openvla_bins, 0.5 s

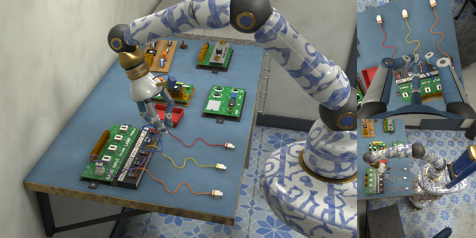R -44 14 1225, 38 85 37, -81 50 -31, 14, tips 0 -14 146, 14 7 147, -14 7 147. Base. Camera 830, 1 -83 -56

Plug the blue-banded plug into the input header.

75 127 124 99 63 146 0 128 128 128 127 128 128 130 128 126 128 128 128
